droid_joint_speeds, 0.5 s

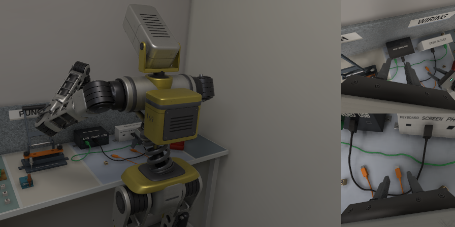R joints 69 43 -110 118 -150 58 -107, 398 -110 47, 43 19 -88, 41 -91 0, 46. L joints 51 25 -34 108 46 -104 21, 512 125 268, 43 -20 -88, -43 -90 0, 37. Torso joints 477. Base. Camera -860 549 707, 78 -54 -32, -54 -84 8

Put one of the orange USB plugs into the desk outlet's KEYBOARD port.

[-0.11, -0.08, -0.03, -0.21, -0.09, -0.15, -0.03, 0.68, 0.00, 0.00, 0.00, 0.00, 0.00, 0.00, 0.00, 0.66, 0.000, 0.000, 0.000, 0.000]
